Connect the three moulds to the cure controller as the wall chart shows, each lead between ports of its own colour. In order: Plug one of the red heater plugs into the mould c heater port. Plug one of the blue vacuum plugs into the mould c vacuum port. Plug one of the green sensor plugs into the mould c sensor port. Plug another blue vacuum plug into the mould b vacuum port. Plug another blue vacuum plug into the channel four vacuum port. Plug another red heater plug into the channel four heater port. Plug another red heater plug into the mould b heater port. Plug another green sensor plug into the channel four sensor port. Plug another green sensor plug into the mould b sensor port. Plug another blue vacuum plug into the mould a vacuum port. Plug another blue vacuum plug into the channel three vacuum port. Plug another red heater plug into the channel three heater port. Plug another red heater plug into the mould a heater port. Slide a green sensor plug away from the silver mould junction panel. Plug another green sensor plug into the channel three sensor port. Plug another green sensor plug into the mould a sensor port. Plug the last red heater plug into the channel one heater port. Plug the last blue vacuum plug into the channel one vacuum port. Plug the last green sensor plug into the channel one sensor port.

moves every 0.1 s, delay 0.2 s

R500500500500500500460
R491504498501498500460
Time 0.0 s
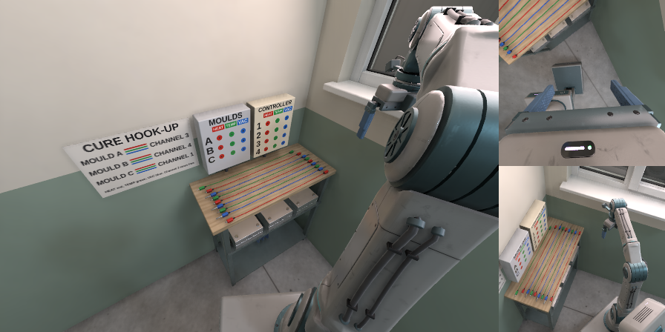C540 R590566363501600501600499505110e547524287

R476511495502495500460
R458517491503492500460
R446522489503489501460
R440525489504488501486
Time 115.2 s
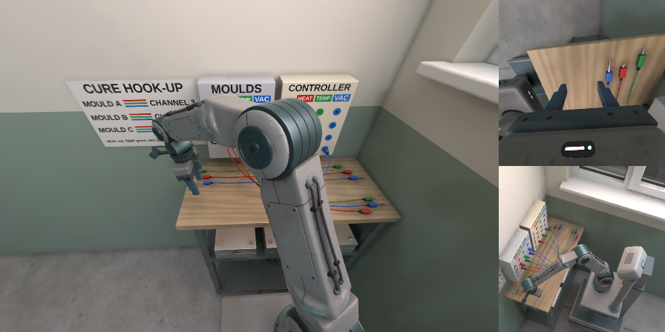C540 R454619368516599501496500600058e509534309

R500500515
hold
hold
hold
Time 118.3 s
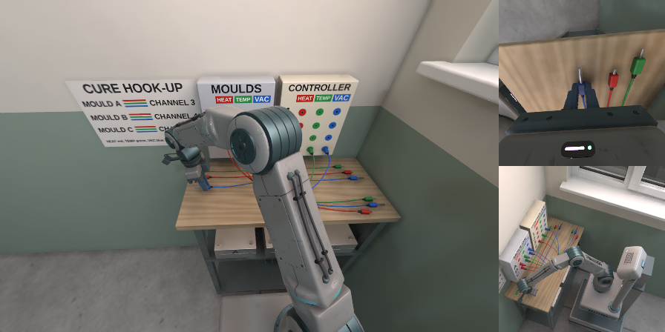C540 R458631375519598501495500600013e505541318

R507501465
R506504471
R504508480
R502508489
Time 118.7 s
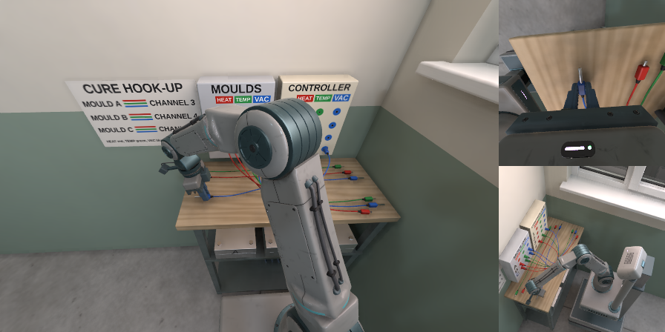C540 R460630361519598501495500600013e509534310

R501504495
hold
hold
hold
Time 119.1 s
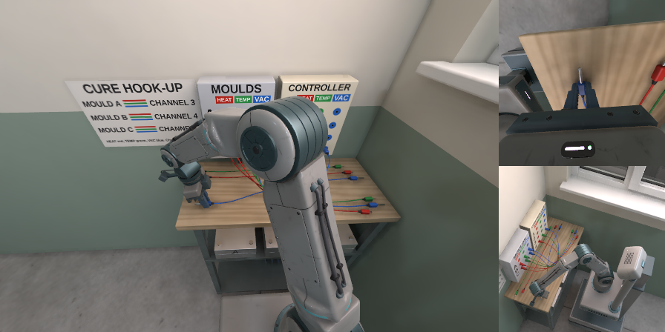C540 R461632357519598501495500600013e510533307

R500500500500500500514
R500500500500500500507
hold
hold
R500500500500500504500
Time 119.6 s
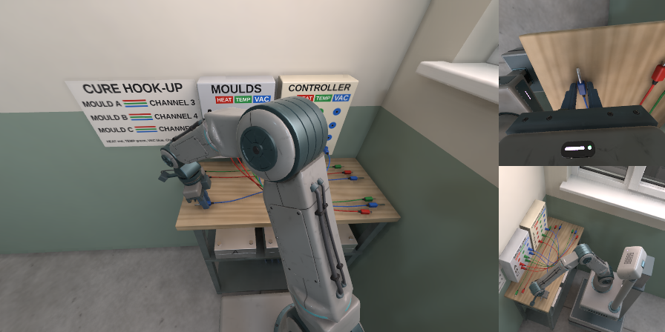C540 R461632357519598501495500600020e510533307

R499501500500500512500
R499500500499500520500
R499500500498500526500
R499499499498500530500
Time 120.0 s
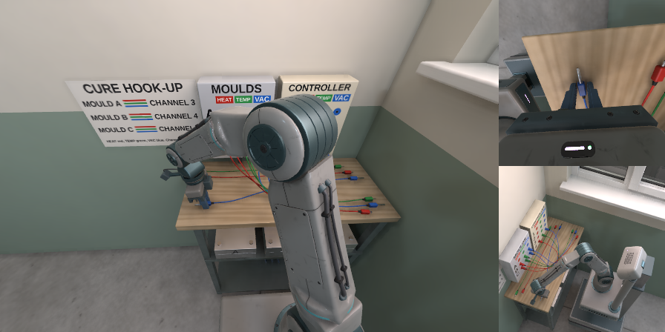C540 R461633357509600501495500600020e512532306

R500498499498500531500
R500497500498500529500
R500498501499500525500e522498499
R501499501499501518500
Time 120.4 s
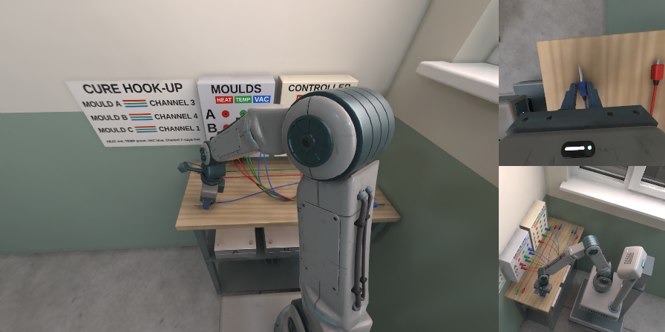C540 R461632356469595498494500600020e524528302

hold
R500500500500500503500
hold
hold
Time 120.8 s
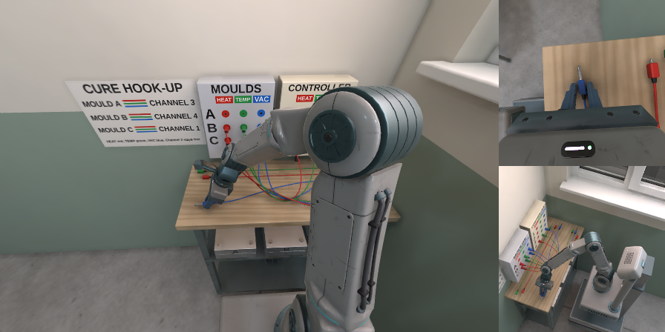C540 R461632357450587498495500600020e531527302

hold
hold
hold
R500500500500500500480
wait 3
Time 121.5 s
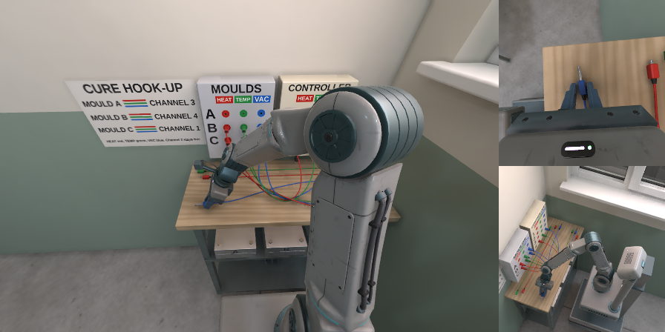C540 R461632357450587498495499600018e531527302

R502491500
R505477500500502500500
R511462501500508498500
R518452501499516495500
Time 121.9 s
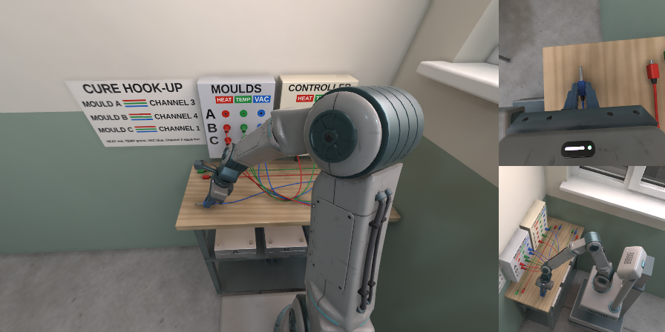C540 R461631357450587498495500600013e531527301

R523448501499523492500
R525447501498527491500
R525449502497528491500
R526449503497529491500
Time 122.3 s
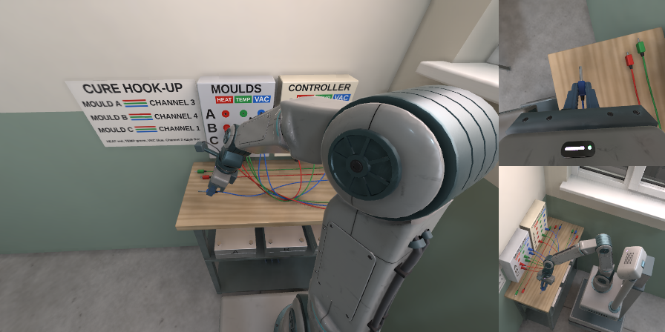C540 R467613357456589507514500599013e530522283

R526449503496529491500
R526449502495529492500
R527451505495529494500
R529454509497530497500
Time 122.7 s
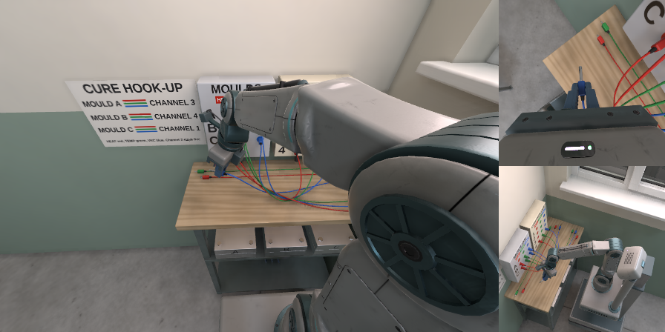C540 R478592358471594518552500586013e530521268

R531459516501530500500
R533466523506529503500
R534472529510527504500
R534476532512527505500
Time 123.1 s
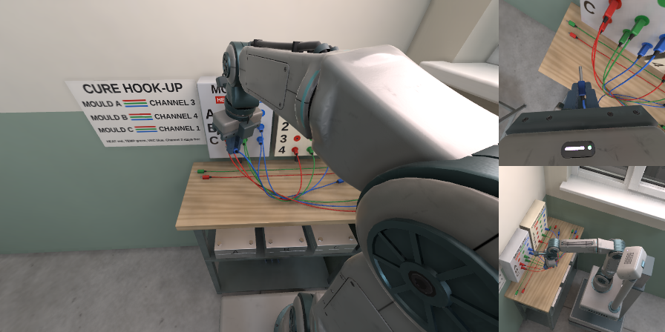C540 R489573361483596523582500557013e530521265

R532483536513525504500
R529494541512522502500
R523505541508517501500
R515512536504511500500
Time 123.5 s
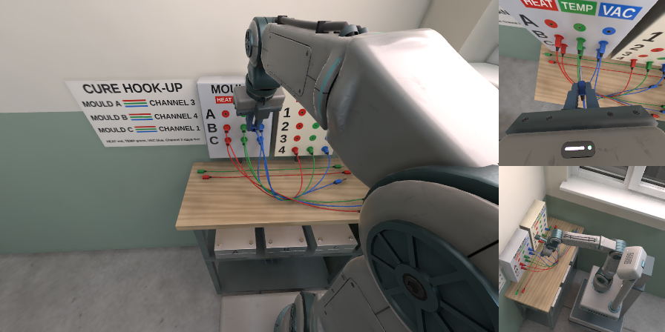C540 R504563375491589545598500519013e529521265

R507512524501506500500
R503507511
hold
hold
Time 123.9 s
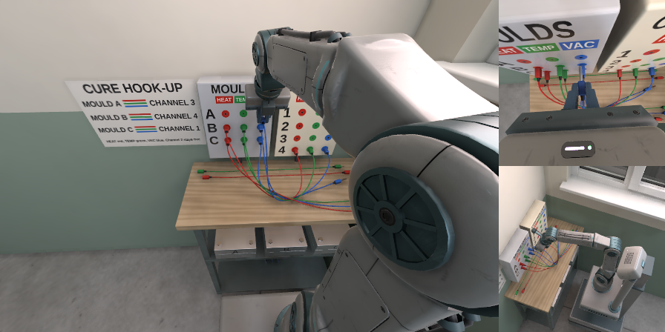C540 R510566387497587550600500505013e531521272

hold
hold
hold
hold
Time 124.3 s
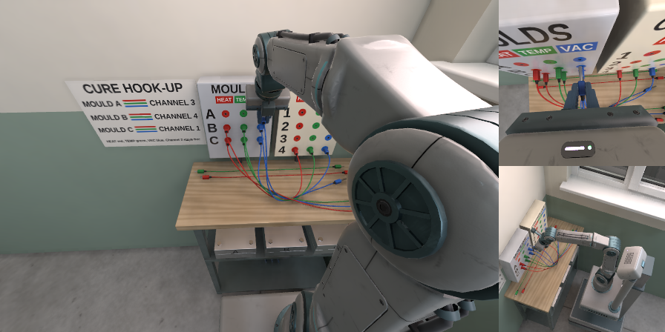C540 R510567388497587550600500505013e531521273

R499500504
R499500509501500500500
R499501514
R499500516
R499500517
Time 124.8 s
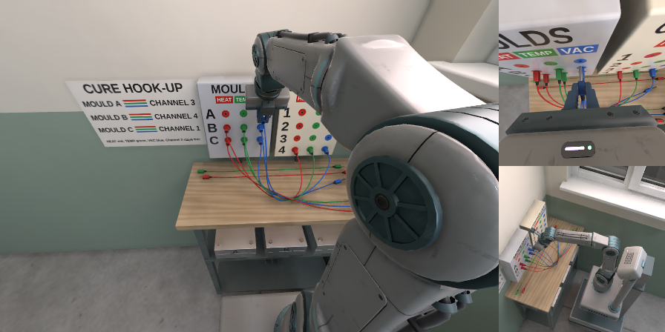C540 R510567389498587550600500505013e531521275

R498500517
R498500517
R498500518
R498500517
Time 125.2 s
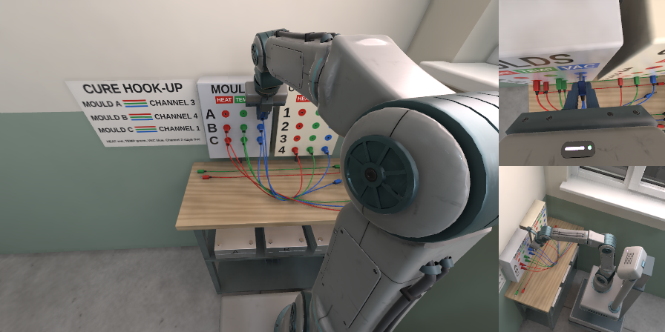C540 R509567396498586550600500505013e533522282

R499500512
R499500504
R499500499
R499500498
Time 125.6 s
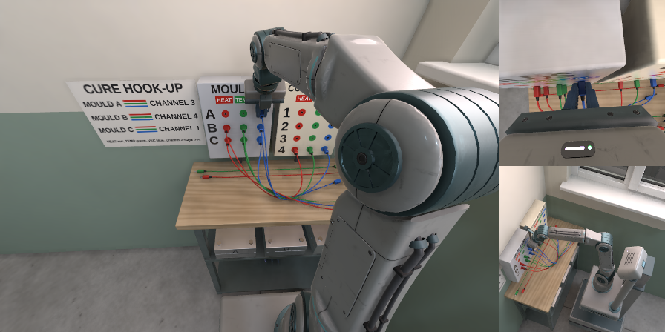C540 R509567399498587549600500505013e534523287

hold
hold
hold
hold
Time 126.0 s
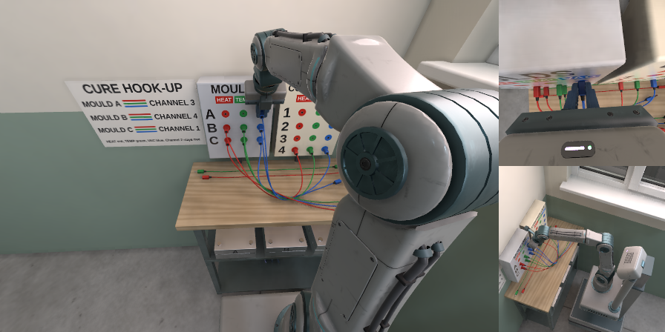C540 R509567398498586551600500505013e533522284

R499500499500499500540
R499500499500499500540
R500500499500500500540
R501500500500500500517
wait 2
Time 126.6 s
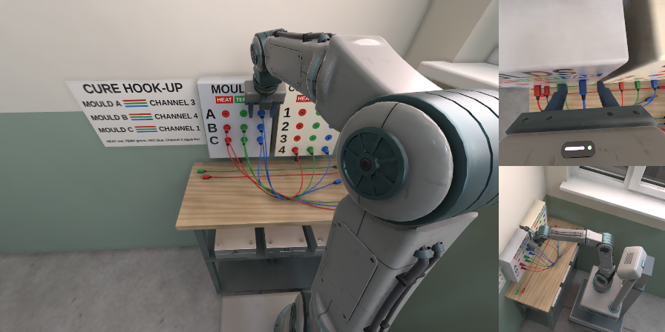C540 R509567398498586551600500505064e533522284

R501493495499501500500
R503481486
R511478474497507500500
R524488463492516501500
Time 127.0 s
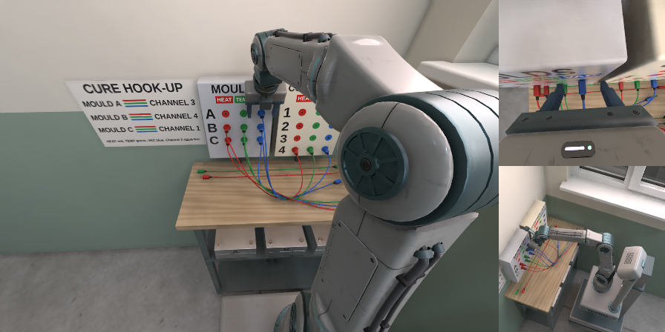C540 R509565397498587550600500505070e533522282

R534501458488524501500
R539509456486527502500
R541513457487528503500
R545516460487528504500
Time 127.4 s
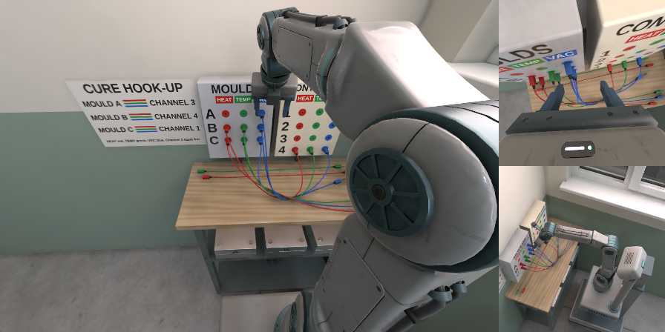C540 R517561385505591542599501486070e532521275

R551519467489527504500
R557522479493525503500
R561525490497522502500
R562526498500518500500
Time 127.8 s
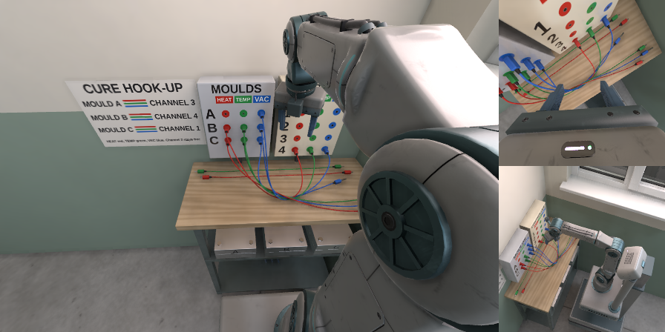C540 R535567369513597523587500450070e531521268

R563527501502516497500
R563527503505515493500
R562528503508515489500
R560530504510515486500
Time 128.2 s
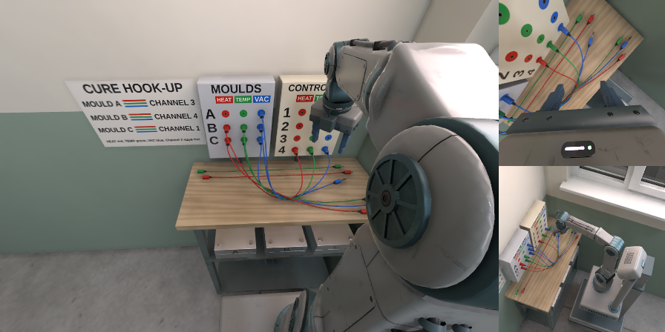C540 R560578367517597518570501429070e533521270

R551538506510514487500
R539548510507513489500
R524556512504511492500
R510559514502509496500
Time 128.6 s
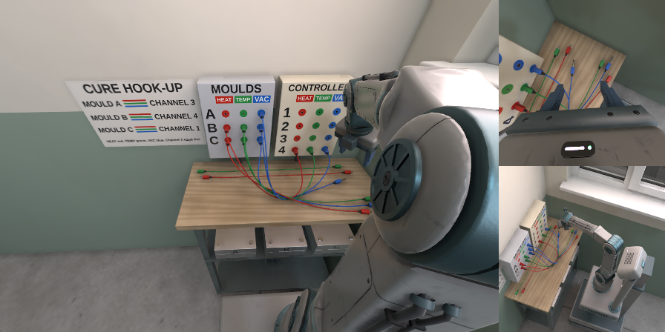C540 R584590368536590523554500416070e535521273

R501553512501507498500
R498543511501505499500e516506528
R498529507501503500500
R500513503
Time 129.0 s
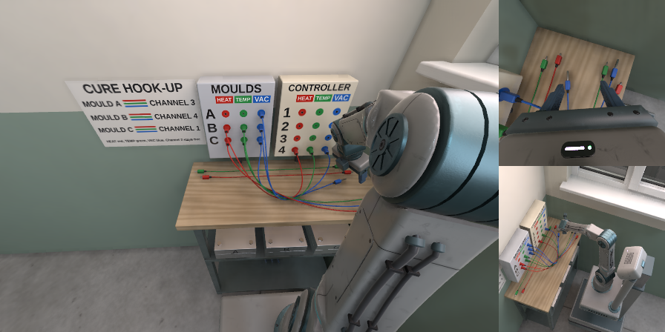C540 R590613373545587521542500409070e541523286

R499503501500500500500
hold
R500500500
hold
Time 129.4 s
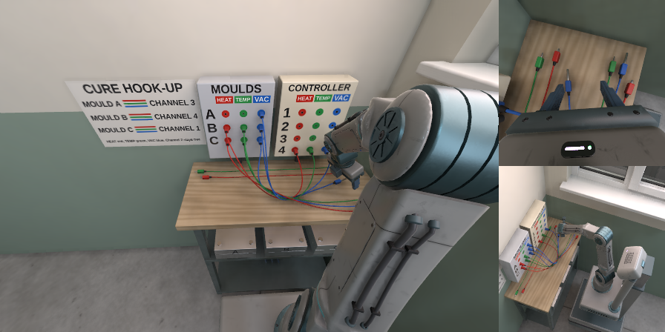C540 R590620375546587520539500408070e544524291

hold
hold
R500506502500501500515
R499512504500502500500
R499516504
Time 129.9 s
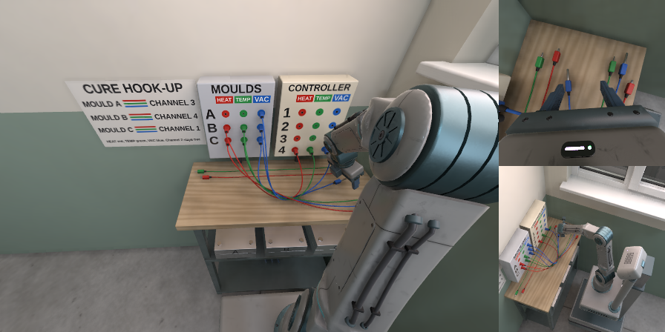C540 R590620375546587520539500408071e544524290

R499515502
R501515500
R503516500
R503513501
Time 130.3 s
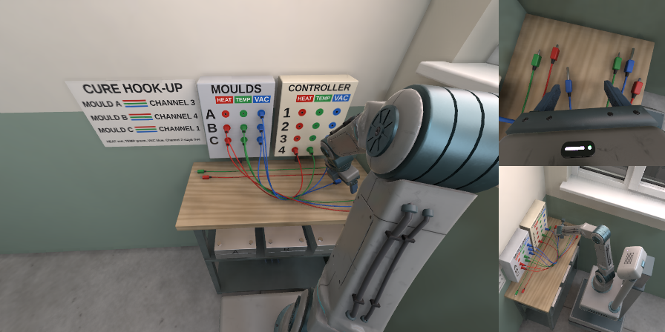C540 R589626376546587519538500407085e546525294

R502509501
R501505501
hold
R500500500
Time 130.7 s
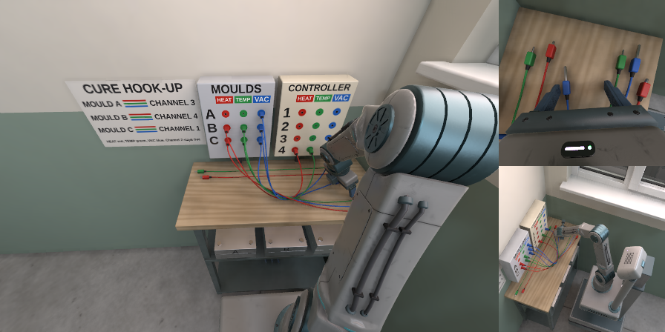C540 R591632377546587519538500407085e548527298

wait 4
R500500500500500500460
R500500500500500500460
R500500500500500500460
R500500500500500500460
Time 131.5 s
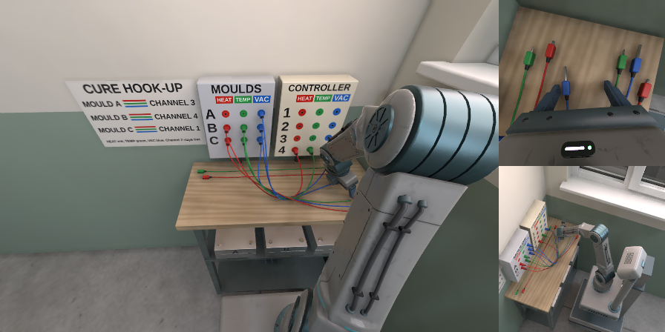C540 R591632377546587519538500407076e548527298

R500500500500500500464
hold
hold
hold
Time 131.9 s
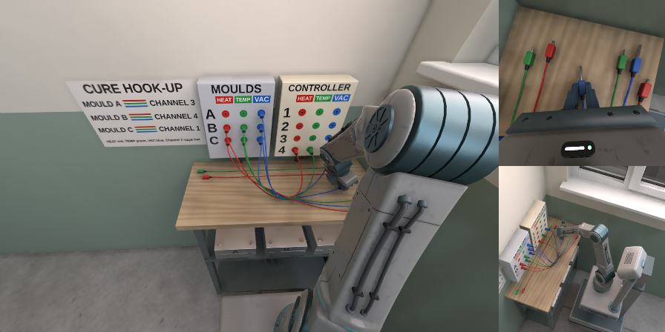C540 R591632377546587519538500407013e548527298

R499492499
R496478498500499500500
R491463493500493500500
R484453484500485500500
R479450477500478500500
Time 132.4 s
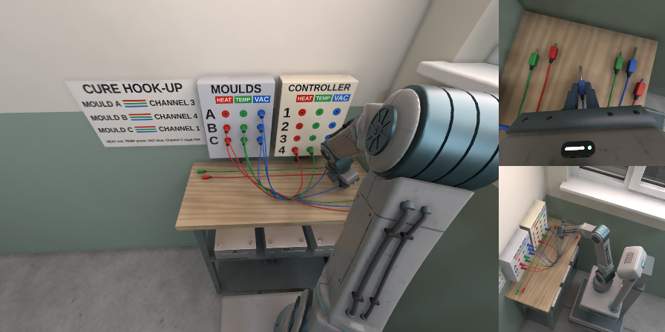C540 R589626376546587520539500408013e546526295

R475450475500473500500
R477455482499471501500
R482461491499470501500
R488468505500470501500
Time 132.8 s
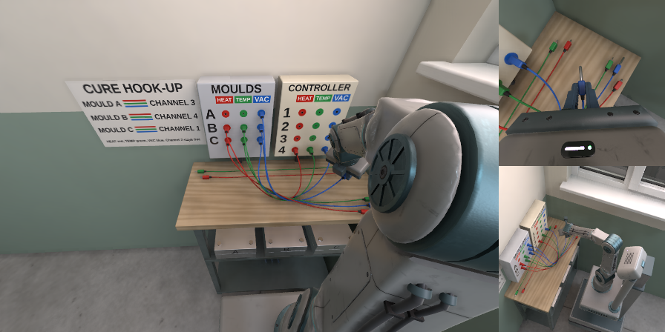C540 R580604367536586535570500428013e532521269

R494474516500469501500
R497478523500469500500
R499481526500469500500
R498486530500471500500
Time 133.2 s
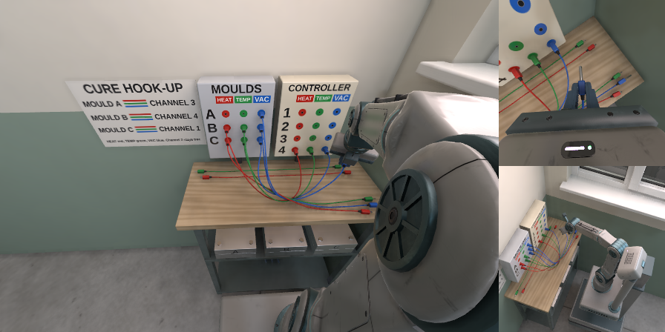C540 R576593370521587545591500458013e531521264

R499495536501473500500
R498505537501479500500
R499512533501486500500
R498512523500493500500
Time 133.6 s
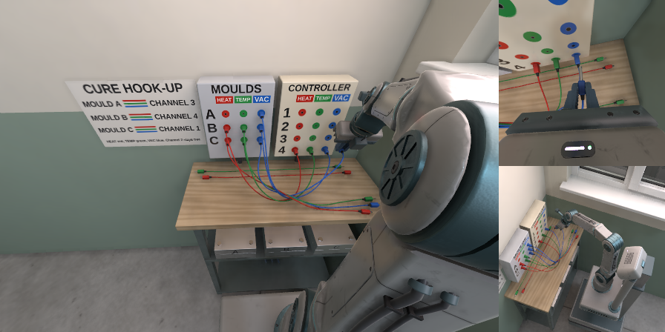C540 R576590384501587550600500499013e538522277

R499507511
hold
R500500499
hold
